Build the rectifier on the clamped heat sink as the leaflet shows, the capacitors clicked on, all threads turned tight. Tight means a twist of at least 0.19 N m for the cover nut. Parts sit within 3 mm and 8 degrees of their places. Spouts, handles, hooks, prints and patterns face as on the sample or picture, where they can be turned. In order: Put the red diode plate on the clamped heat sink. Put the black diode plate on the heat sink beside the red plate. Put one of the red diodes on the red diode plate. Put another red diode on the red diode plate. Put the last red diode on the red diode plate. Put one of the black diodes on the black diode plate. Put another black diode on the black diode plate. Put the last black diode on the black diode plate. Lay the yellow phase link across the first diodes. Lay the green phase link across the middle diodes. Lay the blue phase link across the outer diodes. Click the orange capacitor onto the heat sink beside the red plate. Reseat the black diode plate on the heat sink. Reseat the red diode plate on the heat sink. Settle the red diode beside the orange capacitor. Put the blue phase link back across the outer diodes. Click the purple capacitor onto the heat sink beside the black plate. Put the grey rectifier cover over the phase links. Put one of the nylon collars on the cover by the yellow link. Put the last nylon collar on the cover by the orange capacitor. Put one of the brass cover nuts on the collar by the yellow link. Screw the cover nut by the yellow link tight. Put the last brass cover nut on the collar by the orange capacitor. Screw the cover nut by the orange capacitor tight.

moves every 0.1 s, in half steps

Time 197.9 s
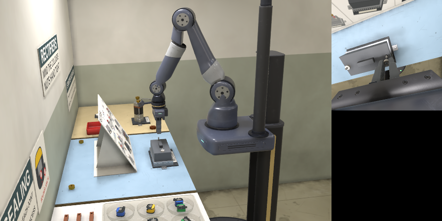C518 R488668673499600500484500599014e519531668

hold
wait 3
R501508502
R502518499
R502520499
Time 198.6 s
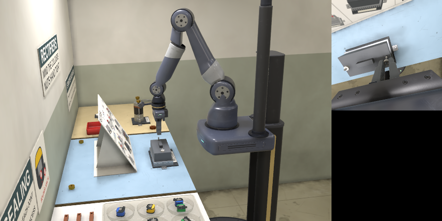C518 R488670673500600500484500599014e517532669

R502518499
R498514501
R496512501
R498512501
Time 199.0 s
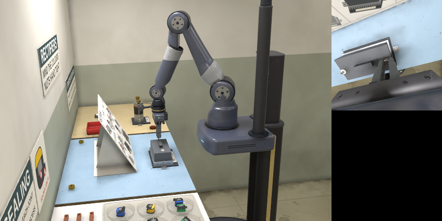C518 R488673673500600500484500599014e514534669

R500516500
R501518502
R501516502
R500508500
